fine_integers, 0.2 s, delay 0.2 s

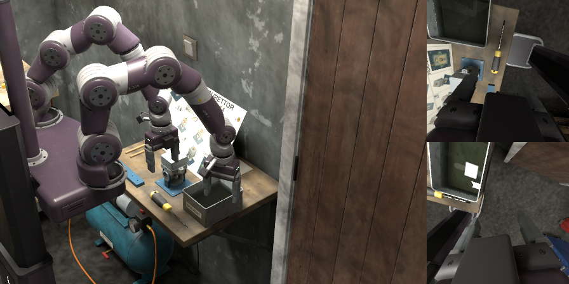R 374 -315 180, 0 0 -100, 48 -88 0, 80. L 319 -92 195, 0 -1 -100, -100 1 0, 80. Base. Camera -500 -1341 1255, 53 64 -55, 77 -63 0
37430,-31491,17990,30447,7715,25,7973,31944,-9244,19539,22065,-22317,62,8013,0,0,0

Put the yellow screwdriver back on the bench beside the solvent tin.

done
